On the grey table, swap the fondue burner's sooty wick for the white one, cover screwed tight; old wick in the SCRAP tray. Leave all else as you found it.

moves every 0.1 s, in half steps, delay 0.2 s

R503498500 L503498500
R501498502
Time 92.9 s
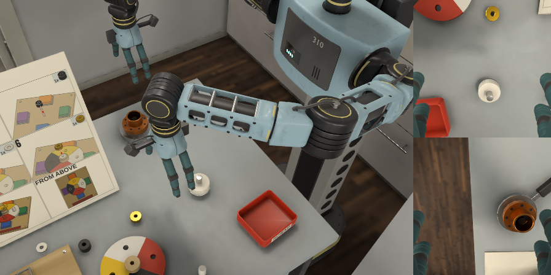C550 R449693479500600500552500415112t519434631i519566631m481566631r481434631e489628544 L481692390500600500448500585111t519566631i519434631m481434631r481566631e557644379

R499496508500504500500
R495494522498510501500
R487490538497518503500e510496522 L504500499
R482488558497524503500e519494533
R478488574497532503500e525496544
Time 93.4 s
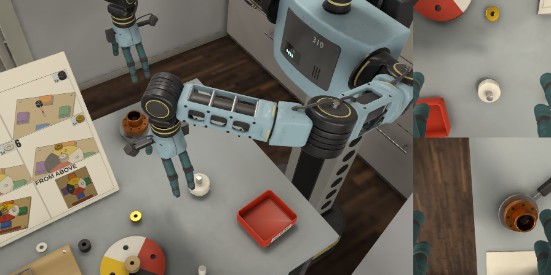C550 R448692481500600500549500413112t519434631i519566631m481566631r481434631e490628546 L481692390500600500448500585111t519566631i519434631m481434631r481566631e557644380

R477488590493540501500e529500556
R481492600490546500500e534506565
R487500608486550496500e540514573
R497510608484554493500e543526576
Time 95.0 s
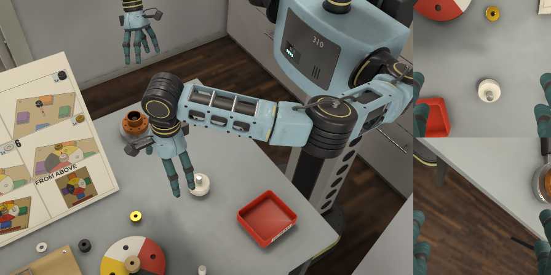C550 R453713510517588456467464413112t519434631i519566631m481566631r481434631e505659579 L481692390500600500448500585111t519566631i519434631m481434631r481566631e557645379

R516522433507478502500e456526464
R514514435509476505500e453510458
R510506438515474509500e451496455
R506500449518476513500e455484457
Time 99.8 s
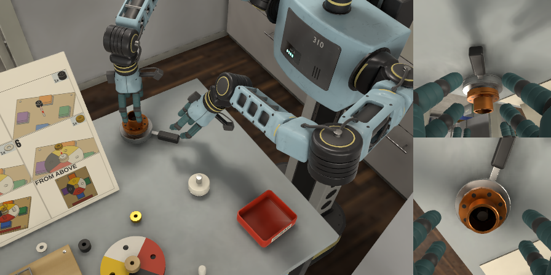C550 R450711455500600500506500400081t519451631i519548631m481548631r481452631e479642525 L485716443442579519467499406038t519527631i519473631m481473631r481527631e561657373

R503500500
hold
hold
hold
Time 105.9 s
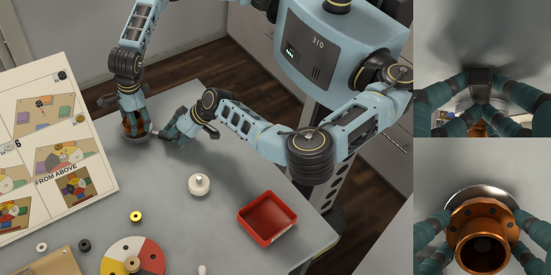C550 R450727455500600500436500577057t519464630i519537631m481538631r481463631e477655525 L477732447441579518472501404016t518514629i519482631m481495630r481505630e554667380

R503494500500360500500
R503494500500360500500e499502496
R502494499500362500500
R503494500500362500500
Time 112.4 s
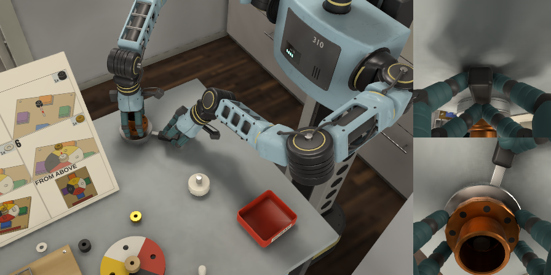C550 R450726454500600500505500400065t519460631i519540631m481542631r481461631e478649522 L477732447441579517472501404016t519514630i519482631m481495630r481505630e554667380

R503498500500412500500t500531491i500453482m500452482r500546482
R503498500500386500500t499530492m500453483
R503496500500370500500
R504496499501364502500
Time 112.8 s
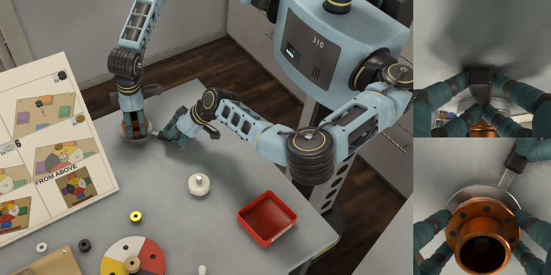C550 R450727454500600500546500411058t520463630i519538631m481539631r481463631e478650523 L477732447441579517472501404016t519514630i519482631m481495630r481505630e554667380

R504496499501362502500
R504496499501360502500e499504496
R503496500500360500500
R503496500500360500500
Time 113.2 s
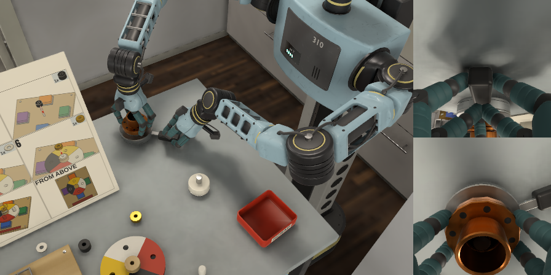C550 R450726454500600500595500469058t520463630i519538631m481539631r481463631e478651523 L477732447441579517472501404016t519514630i519482631m481495630r481505630e554667379

R504496499501362502500
R504496499501362502500
R504496499501360502500
R503496500500360500500
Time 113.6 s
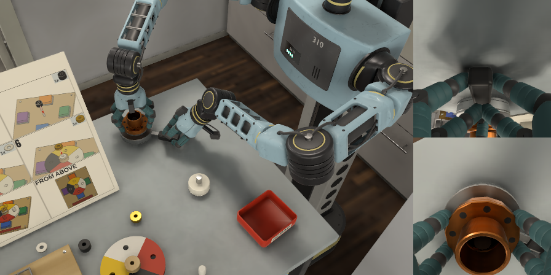C550 R450726454500600500593500537058t520463630i519538631m481539631r481463631e477652523 L477732447441579517472501404016t519514630i519482631m481495630r481505630e554667379

R503496500500360500500
R503494500498362501500e499500496
R503494500498362501500
R503494500500360503500
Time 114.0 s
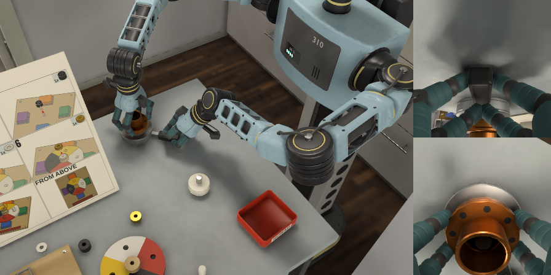C550 R450726454500600500538500593058t520463630i519538631m481539631r481463631e477654524 L477732447441579517472501404016t519514630i519482631m481495630r481505630e554667379

R502494499500360503500
R502494499500360500500
R503496500500362500500
R503496500500362500500
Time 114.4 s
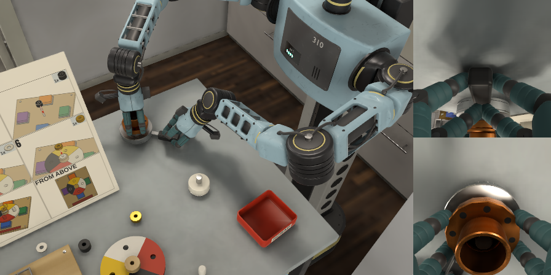C550 R450726454500600500460500592058t520463630i519538631m481539631r481463631e477655524 L477732447441579517472500404016t518514630i519482631m481495630r481505630e554667380

R503494500500362500500
R503494500500360500500e499504496
R503494500500360500500
R503494500500360500500
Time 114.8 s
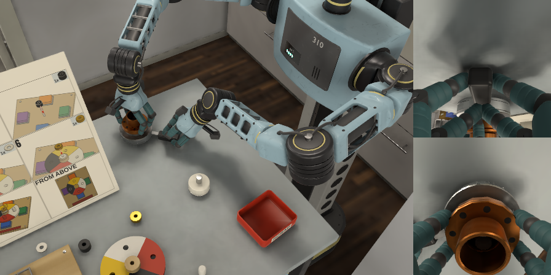C550 R450726454500600500404500527058t520463630i519538631m481539631r481463631e477656525 L477732447441579517472500404016t518514630i519482631m481495630r481505630e554667380

R503494500500362500500
R503494500500364500500
R503494500500378500500e500498497
R503494500500400500500
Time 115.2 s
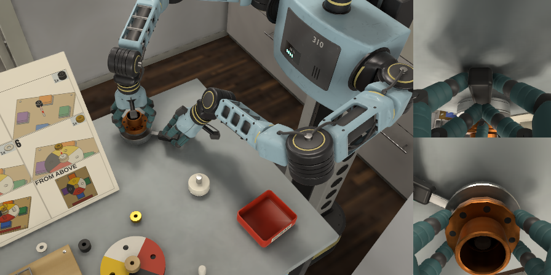C550 R450726454499600500409500459058t520463630i519538631m481539631r481463631e477657525 L477732447441579517472500404016t519514630i519482631m481495630r481505630e554667380

R503494500500434500500
R502492499
hold
hold
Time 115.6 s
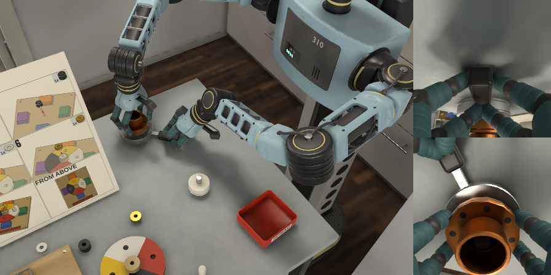C550 R450726454499600500443499418058t520463630i519538631m481539631r481463631e477656525 L477732447441579517472500404016t519514630i519482631m481495630r481505630e554667380

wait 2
R503492500
R503490500
R503486500
R503486500
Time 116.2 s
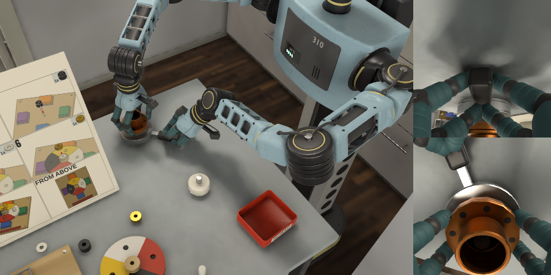C550 R450725454499600500445499417058t520463630i519538631m481539631r481463631e477656525 L477732447441579517472500404016t519514630i519482631m481495630r481505630e554667380

R503488500
Lt500476488i500542471
Ri501455483m501455483r501545483
Ri501455483m501455483r501545483
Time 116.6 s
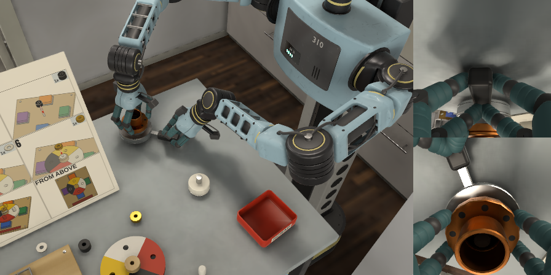C550 R450724454499600500445499416058t520464630i519537631m481538631r481463631e477656525 L476732447441579517472500404016t518514630i519482631m481495630r481505630e554667380

Ri501455483m501455483r501545483
Ri501454482m501455483r501545482
R503496500i501454482m501455483r501545482
R503498500i501455483m501455483r501545483
R503502500i501455483m501455483r501545483
R503504500i501455483m501455483r501545483
R503504500i501454482m502455483r502545483
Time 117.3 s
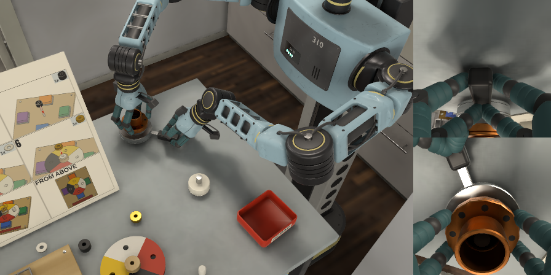C550 R450725454499600500445499417058t520464630i519537631m481538631r481463631e477656525 L476732447441579517472500404016t518514630i519482631m481495630r481505630e554667380

R503502500i502454482m502455483r502545483
Ri502455483m502455483r502545483
Ri502455483m502455483r502545483
Ri502455483m502455483r502545483
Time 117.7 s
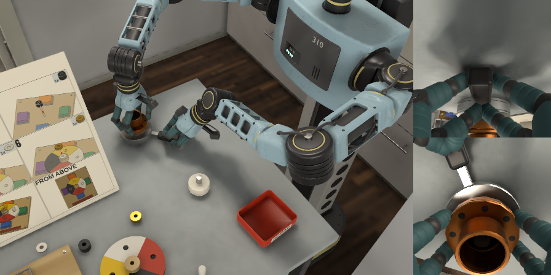C550 R450726454500600500445500417057t520464630i519537631m481538631r481463631e477656525 L477732447441579517472500404016t519515630i519482631m481495630r481505630e554667380

Ri502455483m502455483r502545483
Rt499522496i501464490m501464490r501535490
R504498499t499508499i501487498m501487498r501512498
R504500499t500499500i500501500m500501500r500499500
Rt500497500i500503500m500503500r500497500
R503500500500504500500t500495500i500505500m500504500r500495500
R503500500500526500500t499491500i500508500m500508500r500492500
R503500500500554500500t499492501i500508500m500508500r500493500
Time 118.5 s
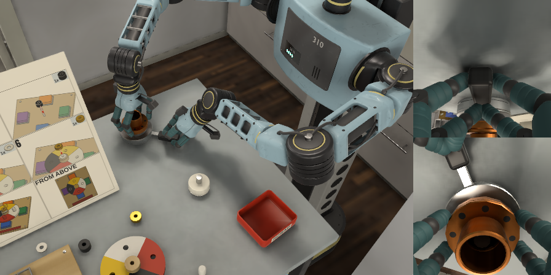C550 R450726454500600500445500417065t520460630i519541631m481541631r481460631e477657525 L477732447441579517472500404016t519515630i519482631m481495630r481505630e554667380

R503498500500588500500t499496501i500503500m500504500r500496500
R503498500500614500500m500499500
R502498499500628500500m500498500
R502498499500634500500t500501500e501494494
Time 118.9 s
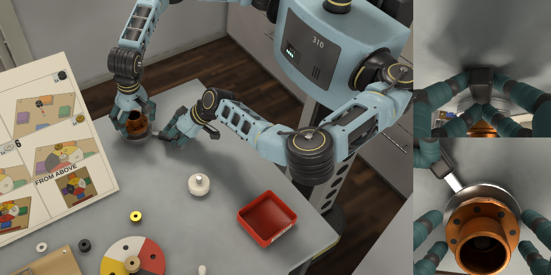C550 R450726454500600500415500447077t519453631i519547631m481547631r481454631e477657525 L477732447441579517472500404016t519515630i519482631m481495630r481505630e554667380

R503498500500638500500
R503498500500638500500
R503500500500638500500
R503500500500638500500
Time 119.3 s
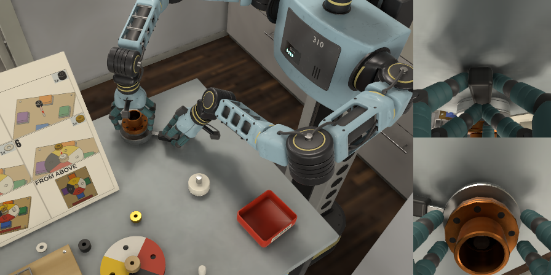C550 R450726454500600500402500521076t519454631i519546631m481546631r481454631e477656525 L477732447441579517472500404016t519515630i519482631m481495630r481505630e554667380

R503498500500638500500e501494494
R503498500500638500500
R503498500500638500500
R503498500500638500500
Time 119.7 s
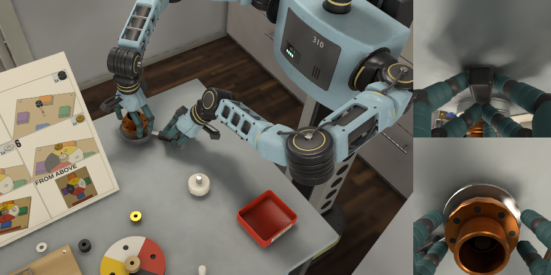C550 R450726454500600500446500584076t519454631i519546631m481546631r481454631e477655524 L477732447441579517472500404016t519515630i519482631m481495630r481505630e554667380

R503498500500638500500e500490490
R503498500500638500500
R503498500500638500500
R502498499500638500500
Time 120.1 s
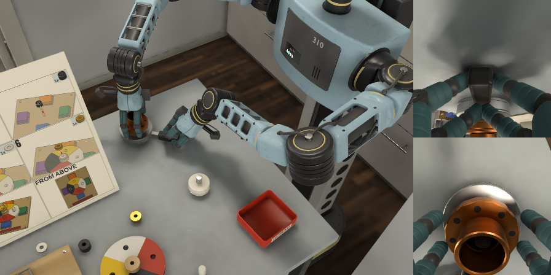C550 R450726454500600500522500598076t519454631i519546631m481546631r481454631e477654524 L477732447441579517472500404016t519515630i519482631m481495630r481505630e554667380

R503498500500638500500
R503500500500638500500
R503500500500638500500e501492492
R503498500500638500500
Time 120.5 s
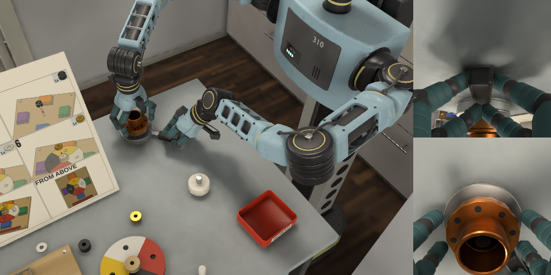C550 R450726454500600500585500553076t519454631i519546631m481546631r481454631e477653524 L477732447441579517472500404016t519515630i519482631m481495630r481505630e554667380

R503498500500638500500
R503498500500638500500
R503498500500638500500
R503498500500638500500e501490489
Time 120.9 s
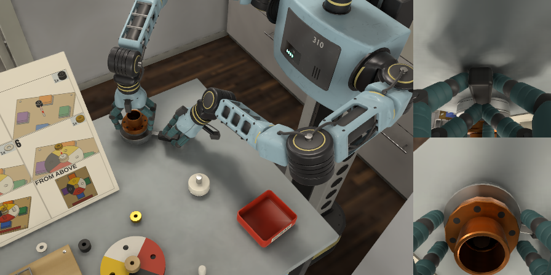C550 R450726454499600500597501477076t519454631i519546631m481546631r481454631e478651523 L477732447441579517472500404016t519515630i519482631m481495630r481505630e554667380

R502498499500638500500
R502498499500636500500
R503500500499620498500
R503498500499600498500
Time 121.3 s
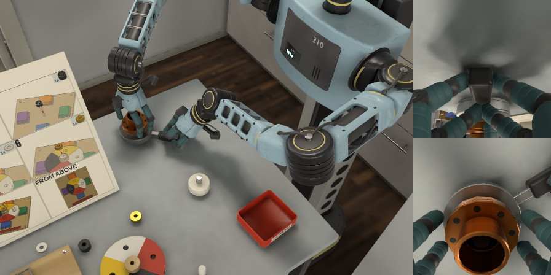C550 R450726454499600500553501415076t519454631i519546631m481546631r481454631e478649522 L477732447441579517472500404016t519515630i519482631m481495630r481505630e554667380

R503498500500564500500
hold
R503498500500512500500
hold
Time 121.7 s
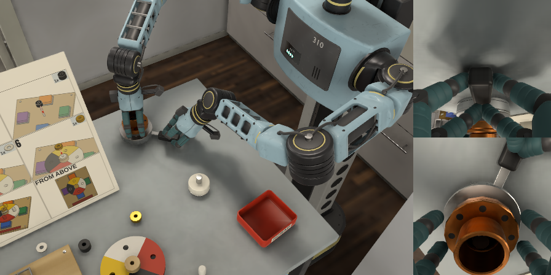C550 R450726454500600500511500401076t519454631i519546631m481546631r481454631e478649522 L477732447441579517472500404016t519515630i519482631m481495630r481505630e554667380

hold
hold
Rt500505500i500495500m500495500r500505500
R503500500
Rt500505500i500495500m500495500r500505500
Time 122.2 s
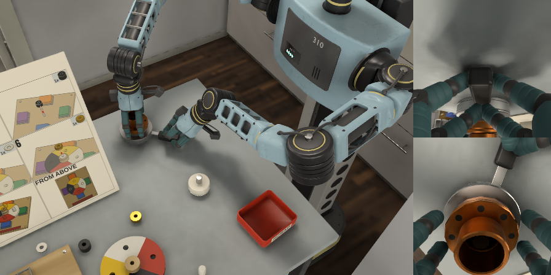C550 R450726454500600500509500400076t519454631i519546631m481546631r481454631e478649522 L477732447441579517472500404016t519515630i519482631m481495630r481505630e554667380

Rt500505500i500495500m500495500r500505500
Rt500505500i500495500m500495500r500505500
R503498500t499500500i500495500m500499500r500505500
Rt500505500i500491500m500491500r500508500
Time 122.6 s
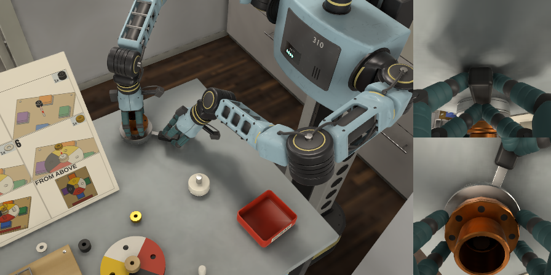C550 R450726454500600500510500400064t518460631i519540631m481540631r481460631e478649522 L477732447441579517472500404016t519515630i519482631m481495630r481505630e554667380

Rt500518497i500473495m500472495r500527495
Rt500530493i500458487m500457487r500542487
Rt500532491i500454483m500453483r500547483
R503498500
Ri500454483
Rr500545483
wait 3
R503498500500486500500
R503498500500462500500
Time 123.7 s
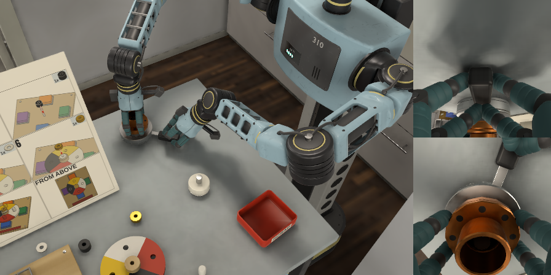C550 R450726454500600500510500400059t519463630i519538631m481539631r481463631e478649523 L477732447441579517472500404016t519515630i519482631m481495630r481505630e554667380

R503498500501428502500
R503498500501398502500
R503498500501378502500e498506494
R503498500500368500500
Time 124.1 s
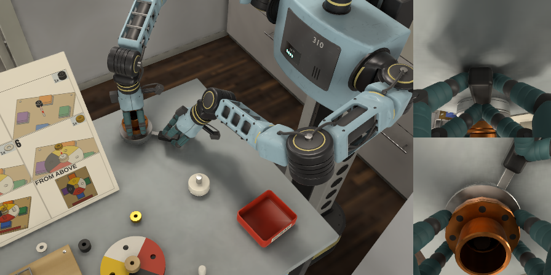C550 R450726454500600500542500409059t519463630i519538631m481539631r481463631e478650523 L477732447441579517472500404016t519515630i519482631m481495630r481505630e554667380

R503498500500364500500
R503498500500362500500
R503496500501362502500
R503496500501362502500
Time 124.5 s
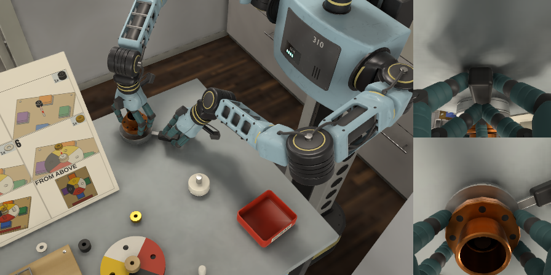C550 R450726454500600500589500454059t519463630i519538631m481539631r481463631e478651524 L477732447441579517472500404016t519515630i519482631m481495630r481505630e554667380

R504496499501362502500
R503498500500362500500e499504496
R503498500500362500500
R503498500500362500500 Lt500478490i501540474m500533474r500467474
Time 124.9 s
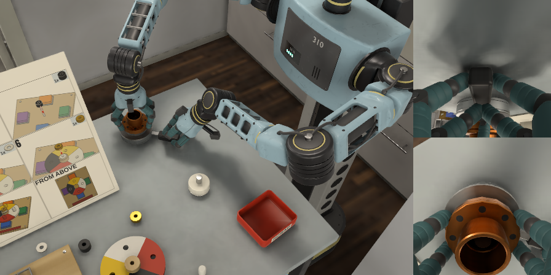C550 R450726454500600500595500531059t519463630i519538631m481539631r481463631e477652524 L477732447441579517472500404016t519515630i519482631m481495630r481505630e554667380

R504496499500362500500 Lt500484494i501533482m500526482r500474482
R503496500500362500500 Lt500490497i501525488m500519489r500481489
R503496500500362500500 Lt500487495i501527486m500521487r500479487
R502496499498362501500 Lt500484493i501531483m500525483r500475483
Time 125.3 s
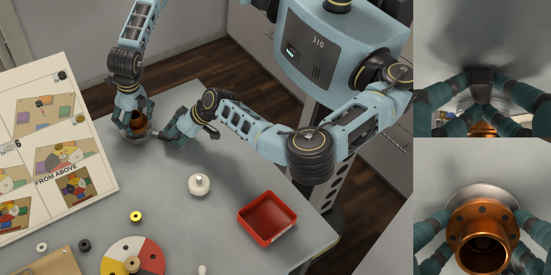C550 R450726455500600500545500589059t519463630i519538631m481539631r481463631e477653524 L477732447441579517472500404016t519515630i519483631m481495630r481505630e554667380

R504498499498362501500 Lt500481491i501534480m500529480r500471480
R504498499498362501500e499502496 Lt500478489i501538476m500532476r500468476
R503498500501362502500 Lt500476488i501541473m500534473r500466473
R502498499501362502500 Lt500475487i501542471m500536471r500464471
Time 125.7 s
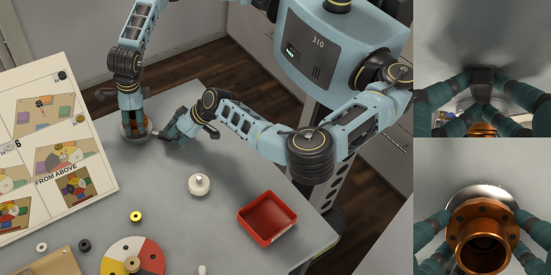C550 R450725454500600500468500595059t519463630i519538631m481539631r481463631e477655525 L477732447441579517472500404016t518515630i519483631m481495630r481505630e554667380

R502496499500362500500 Li501542471
R502496499500362500500 Li501542471
R503496500500362500500
R503498500500362500500
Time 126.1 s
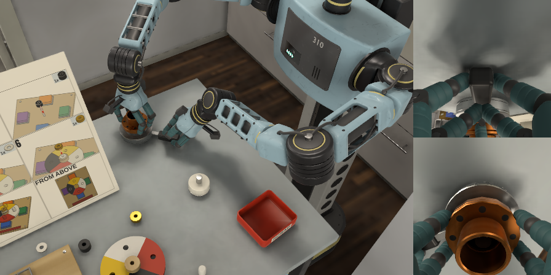C550 R450725454500600500410500544059t519463630i519538631m481539631r481463631e477655525 L477732447441579517472500404016t518515630i519483631m481495630r481505630e554667380

R503498500500362500500e499504496
R503498500500362500500
R503496500500372500500
R503498500500388500500
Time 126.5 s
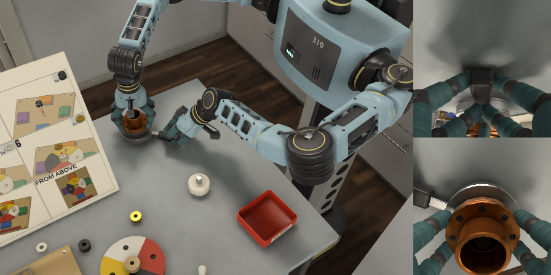C550 R450725454500600500406500467059t519463630i519538631m481539631r481463631e477656525 L477732447441579517472500404016t518515630i519483631m481495630r481505630e554667380

R502496499500418500500
R502492499500452500500
R503488500
R503484500
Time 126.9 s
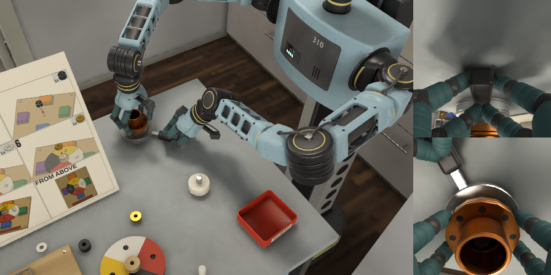C550 R450725454500600500443500418059t519463630i519538631m481539631r481463631e477657525 L477732447441579517472500404016t518515630i519483631m481495630r481505630e554667380

R503486500
hold
Lt500477489i501539474m500533474r500467474
Lt500480491i501536478m500530478r500470478
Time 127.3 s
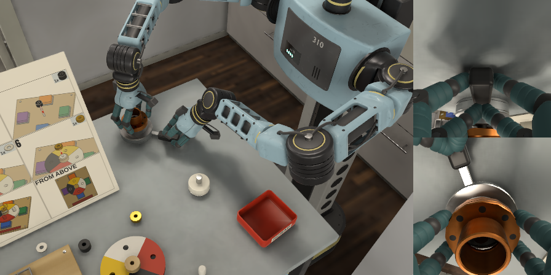C550 R450723454500600500445500416059t519463630i519538631m481539631r481463631e477656525 L477732447441579517472500404016t518515630i519483631m481495630r481505630e554667380

Lt500479490i501537477m500531477r500469477
Lt500476488i501540473m500534473r500466473
R503496500 Lt500480491i501534481m500529480r500471480
Lt500493498i500513496m500511495r500489495
L503498500t500501500i500499500m500499500r500501500
Lt500503500i500497500m500497500r500503500
Lt500505500i500495500m500495500r500505500
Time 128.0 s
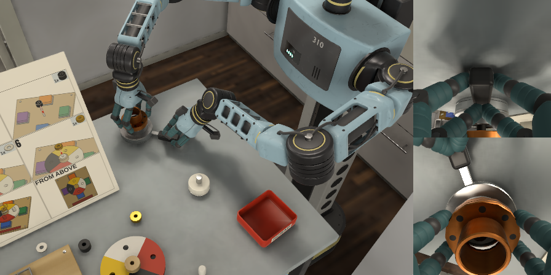C550 R450723454500600500445500417059t519463630i519538631m481539631r481463631e477656525 L477732447441579517472500404018t518517631i519482631m481494631r481506631e554667380

Lt500514500i500486500m500481500r500519500
Li500484499m500481500r500519500
Lt500505500i500485499
Li500494500r500508500
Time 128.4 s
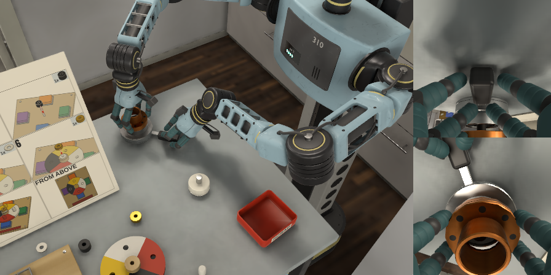C550 R450723455500600500445500417059t519463630i519538631m481539631r481463631e477656525 L477732447441579517472500404041t518528631i519471631m481480631r481520631e554667380

Li500504500
Li500508500m500498500
Li500507500
R503496500t499530492i501454482m501453482r501545483 L504496499
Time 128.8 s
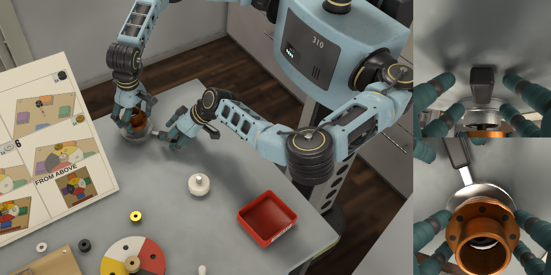C550 R450723455500600500445500417059t519463630i519538631m481539631r481463631e477656525 L477732447441579517472500404043t518528631i519468631m481473631r481527631e554667380

R503490500 L510484497
R503480500 L516470495498500501500
R504470499 L522458492497504503500
R506464501 L524450491493508503500
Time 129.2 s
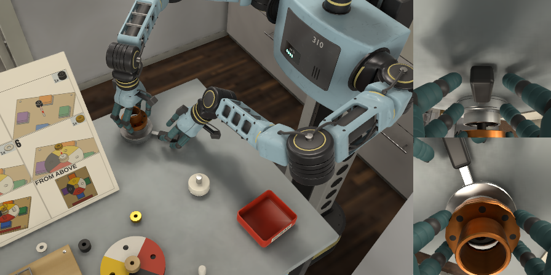C550 R450722455500600500445500417059t519463630i519538631m481539631r481463631e477656526 L478730447441579517472500404039t518528631i519472631m481472631r481527631e555666379

R508462507 L515458493485518504500
R513466516 L505468493479528506500e502460499
R521472527 L495480497472536507500
R530478540 L489484499466544509500
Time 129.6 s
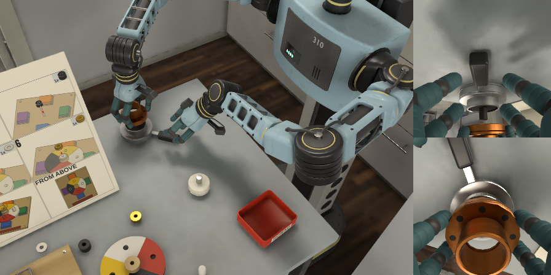C550 R451716455500600500445500417059t519463630i519538631m481539631r481463631e477654527 L480723446440579517464493407039t518528631i519472631m481472631r481527631e556661377

R541482551 L484486500457556514500
R550486562499498498500 L479486499447570517500
R559494568497498500500e519496577 L471484503438582519500e484448531
R565502571496498498500 L464482503429592521500e481442541
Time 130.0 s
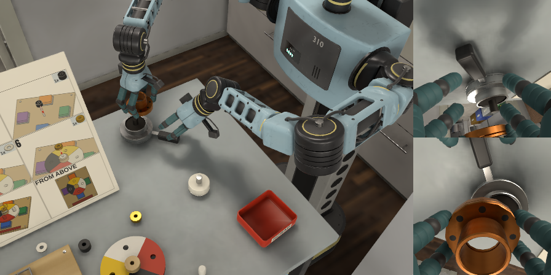C550 R457713464500600499445499416059t519463630i519538631m481539631r481463631e479652537 L477721445440578517436466431039t518528631i519472631m481472631r481527631e555654379

R569508570 L459478507426596523500e481442546
R572512568496500495500 L456474509422600524500
R576518562 L453472512422600524500
R578524558497498497500 L452468513422600524500
